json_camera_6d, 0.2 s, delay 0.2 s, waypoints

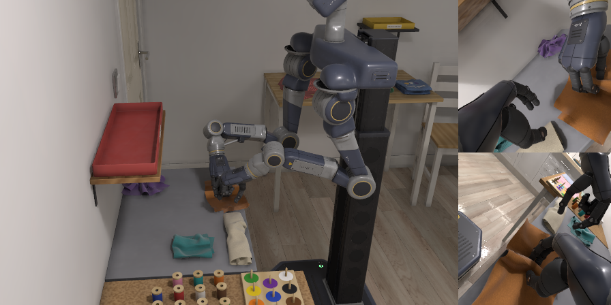R -17 146 1796, 0 91 42, 26 41 -87, 16, tips 16 35 121, 23 67 124, 6 66 123, -10 40 61, -21 40 55. L -2 153 1636, -18 87 46, 97 24 -7, 40, tips 15 -20 124, 24 -74 125, 6 -74 125, -10 -40 66, -22 -39 60. Base. Camera 942, 0 -90 -44
{"right": {"position": [-0.017, 0.146, 1.796], "rotation": [0.966, -0.108, 0.237, 0.260, 0.410, -0.874], "gripper": 0.016, "thumb": [0.016, 0.035, 0.121], "index": [0.023, 0.067, 0.124], "middle": [0.006, 0.066, 0.123], "ring": [-0.010, 0.040, 0.061], "little": [-0.021, 0.040, 0.055]}, "left": {"position": [-0.002, 0.153, 1.636], "rotation": [0.171, -0.435, 0.884, 0.969, 0.236, -0.071], "gripper": 0.040, "thumb": [0.015, -0.020, 0.124], "index": [0.024, -0.074, 0.125], "middle": [0.006, -0.074, 0.125], "ring": [-0.010, -0.040, 0.066], "little": [-0.022, -0.039, 0.060]}, "base": [0.000, 0.000, 0.000]}

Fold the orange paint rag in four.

{"right": {"position": [-0.017, 0.147, 1.797], "rotation": [0.966, -0.113, 0.233, 0.259, 0.401, -0.879], "gripper": 0.033, "thumb": [0.015, 0.022, 0.124], "index": [0.024, 0.072, 0.125], "middle": [0.006, 0.072, 0.125], "ring": [-0.010, 0.040, 0.063], "little": [-0.021, 0.039, 0.058]}, "left": {"position": [-0.002, 0.153, 1.636], "rotation": [0.171, -0.434, 0.884, 0.969, 0.236, -0.071], "gripper": 0.040, "thumb": [0.015, -0.019, 0.124], "index": [0.023, -0.075, 0.125], "middle": [0.006, -0.075, 0.125], "ring": [-0.010, -0.040, 0.066], "little": [-0.021, -0.039, 0.060]}, "base": [0.000, 0.000, 0.000]}
